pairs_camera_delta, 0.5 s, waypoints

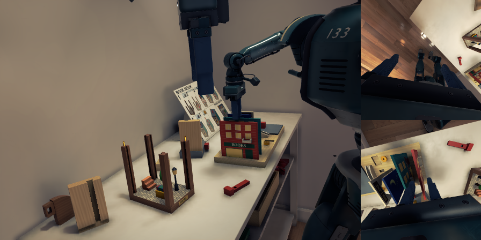R 220 -21 1162, 11 96 27, -46 29 -84, 32. L 32 -62 450, 11 95 28, -2 -28 96, 110. Base. Camera 540, -11 -95 -28

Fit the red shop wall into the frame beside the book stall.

R: position x=+6 y=+28 z=+10 rotation rx=-0.3 ry=+0.9 rz=-0.5 grip=-4 | base forward=+0 left=+0 turn_left=+0.0
